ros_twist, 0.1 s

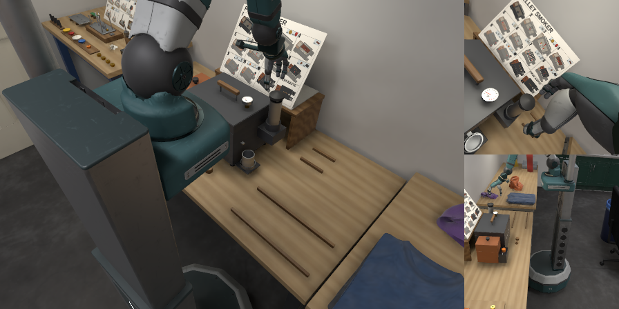R 553 84 1128, 0 0 -100, 99 14 0, 72, tips 15 3 124, 21 90 125, 4 90 125. Base. Camera -205 -395 1658, 54 47 -70, 66 -75 1

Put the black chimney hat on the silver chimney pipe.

twist: {linear: {x: -0.105, y: -0.022, z: 0.058}, angular: {x: 0.00, y: 0.00, z: 0.00}}
gripper: {position: 0.072}
thumb: {thumb_x: 0.000, thumb_y: 0.000, thumb_z: 0.000}
index: {index_x: 0.000, index_y: 0.000, index_z: 0.000}
middle: {middle_x: 0.000, middle_y: 0.000, middle_z: 0.000}
cmd_vel: {linear: {x: 0.000, y: 0.000}, angular: {z: 0.00}}
